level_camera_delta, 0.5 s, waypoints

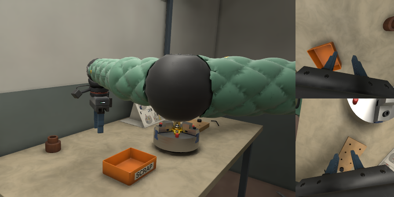R 284 308 1249, 0 100 -1, -100 0 -7, 37. L -167 300 861, -1 100 0, -41 0 91, 46. Base. Camera 451, 1 21 98, 100 -5 0

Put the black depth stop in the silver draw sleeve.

R541549642500465500509 L500500500 B500500500
